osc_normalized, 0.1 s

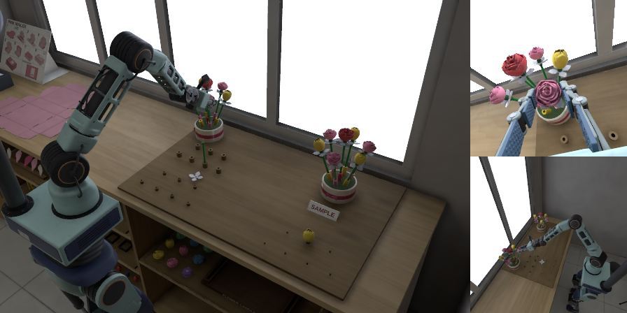R 739 46 253, 80 23 -55, 13 -97 -21, 45. Base. Camera -507 -971 1152, 65 47 -60, 56 -83 -3

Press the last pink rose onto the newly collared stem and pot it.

[0.002, 0.002, -0.015, 0.000, 0.000, 0.000, 0.43, 0.000, 0.000, 0.000]
